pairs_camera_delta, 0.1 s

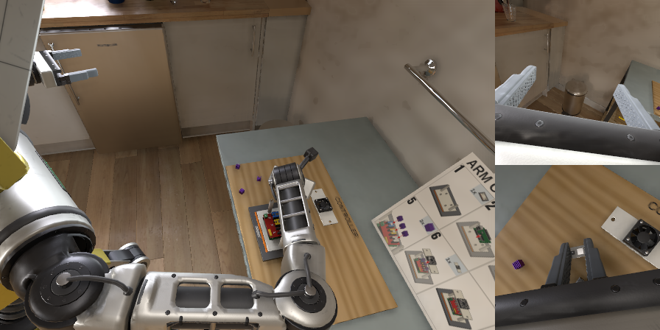R 136 59 840, 22 14 97, 89 38 -26, 19. L -469 -295 835, 75 -37 55, 64 63 -44, 110. Base. Camera 726, 5 -64 -76

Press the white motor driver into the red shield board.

R: position x=-5 y=-2 z=-33 rotation rx=+0.5 ry=-5.5 rz=-6.6 grip=-19 | L: position x=+0 y=+0 z=+0 | base forward=+0 left=+0 turn_left=+0.0
